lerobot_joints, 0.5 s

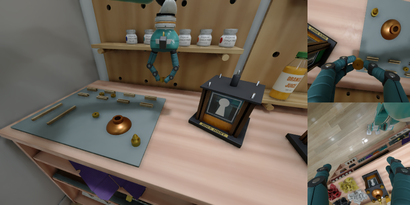R joints 109 108 -72 133 122 -98 -39, 270 -326 386, 0 0 -100, 0 100 0, 126, tips 0 -75 146, 12 74 147, -12 74 147. L joints 71 71 -62 96 -91 86 164, 475 320 178, -1 -1 -100, -57 82 0, 17, tips 0 18 145, 12 -14 146, -12 -17 146. Torso joints 481. Base. Head 45 32. Camera 172 63 318, 60 60 -53, 71 -71 0
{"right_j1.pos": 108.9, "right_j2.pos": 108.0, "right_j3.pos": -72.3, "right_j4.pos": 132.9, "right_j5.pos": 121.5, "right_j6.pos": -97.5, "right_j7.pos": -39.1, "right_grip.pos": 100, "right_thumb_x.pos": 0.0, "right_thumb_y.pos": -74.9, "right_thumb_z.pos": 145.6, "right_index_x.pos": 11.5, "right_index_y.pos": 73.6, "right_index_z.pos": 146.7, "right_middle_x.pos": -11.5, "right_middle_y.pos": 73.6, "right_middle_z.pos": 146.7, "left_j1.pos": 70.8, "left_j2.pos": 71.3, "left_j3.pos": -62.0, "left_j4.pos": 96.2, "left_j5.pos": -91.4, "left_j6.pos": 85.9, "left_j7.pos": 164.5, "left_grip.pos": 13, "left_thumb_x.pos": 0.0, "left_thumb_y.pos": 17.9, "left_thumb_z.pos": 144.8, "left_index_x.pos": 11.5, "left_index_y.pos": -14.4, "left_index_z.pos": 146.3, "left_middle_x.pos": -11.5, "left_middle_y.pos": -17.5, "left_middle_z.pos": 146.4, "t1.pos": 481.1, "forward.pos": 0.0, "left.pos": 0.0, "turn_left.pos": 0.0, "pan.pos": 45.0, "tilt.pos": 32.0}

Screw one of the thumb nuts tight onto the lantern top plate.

{"right_j1.pos": 108.9, "right_j2.pos": 108.1, "right_j3.pos": -72.3, "right_j4.pos": 132.9, "right_j5.pos": 121.5, "right_j6.pos": -97.5, "right_j7.pos": -39.1, "right_grip.pos": 100, "right_thumb_x.pos": 0.0, "right_thumb_y.pos": -74.9, "right_thumb_z.pos": 145.6, "right_index_x.pos": 11.5, "right_index_y.pos": 73.6, "right_index_z.pos": 146.8, "right_middle_x.pos": -11.5, "right_middle_y.pos": 73.6, "right_middle_z.pos": 146.8, "left_j1.pos": 81.2, "left_j2.pos": 54.8, "left_j3.pos": -63.1, "left_j4.pos": 84.1, "left_j5.pos": -93.0, "left_j6.pos": 92.2, "left_j7.pos": 169.1, "left_grip.pos": 2, "left_thumb_x.pos": 0.0, "left_thumb_y.pos": 3.0, "left_thumb_z.pos": 138.9, "left_index_x.pos": 11.5, "left_index_y.pos": -3.0, "left_index_z.pos": 142.2, "left_middle_x.pos": -11.5, "left_middle_y.pos": -5.0, "left_middle_z.pos": 142.2, "t1.pos": 481.1, "forward.pos": 0.0, "left.pos": 0.0, "turn_left.pos": 0.0, "pan.pos": 44.8, "tilt.pos": 32.0}
